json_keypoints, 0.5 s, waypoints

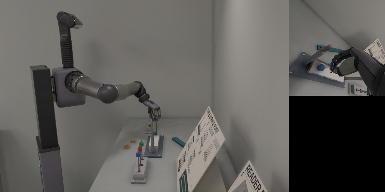R 439 -300 133, -1 1 -100, 66 -75 -1, 10, tips 12 27 104, 20 50 105, 5 49 105, -9 35 47. Base. Camera -221 -1710 604, 39 90 -21, 91 -40 -4
{"arm": {"points": [441.0, -301.2, 252.9, 429.5, -289.0, 133.1, 449.3, -311.5, 132.7], "thumb": [11.8, 27.3, 103.8], "index": [19.9, 50.3, 104.8], "middle": [4.8, 49.4, 105.0], "ring": [-8.6, 35.3, 47.4]}, "base": [0.0, 0.0, 0.000]}

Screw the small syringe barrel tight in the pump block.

{"arm": {"points": [439.9, -301.3, 253.9, 426.2, -286.8, 134.1, 451.9, -314.3, 133.8], "thumb": [11.9, 24.0, 104.2], "index": [20.2, 55.1, 105.0], "middle": [4.8, 52.8, 105.2], "ring": [-8.6, 34.8, 49.1]}, "base": [0.1, 0.0, 0.000]}
